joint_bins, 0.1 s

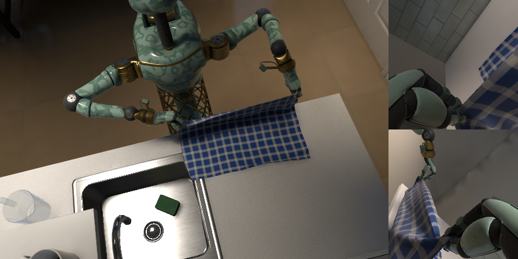R joints 112 67 60 143 37 5 -129, 304 -21 1041, 21 56 -80, 27 75 60, 0, tips 9 38 104, 18 38 104, 2 43 108. L joints 99 121 99 129 71 62 -160, 305 427 1041, 18 21 -96, -96 -17 -22, 0, tips 12 -33 105, 18 -41 105, 4 -39 106. Torso joints 706. Camera 874 36 2182, -42 -1 -91, 21 97 -11

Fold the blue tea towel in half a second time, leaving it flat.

120 127 133 125 125 130 129 0 128 128 128 128 128 128 128 128 128 124 117 129 123 126 136 132 0 128 128 128 128 128 128 128 128 128 128
